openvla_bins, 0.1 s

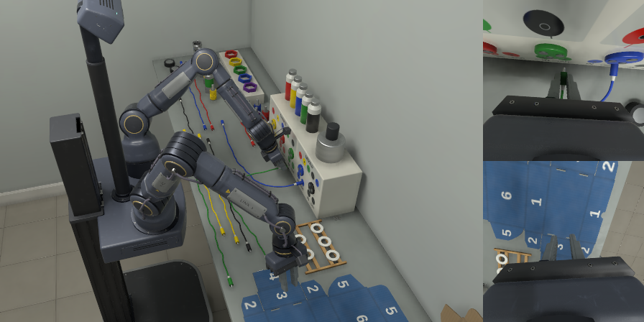R 136 350 1357, 13 88 46, -85 34 -41, 24. L 165 19 1897, 45 59 67, 28 62 -73, 12. Base. Camera 1301, 0 -76 -65

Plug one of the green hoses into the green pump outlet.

128 128 128 128 128 128 56 131 127 130 128 128 128 0 128 128 128
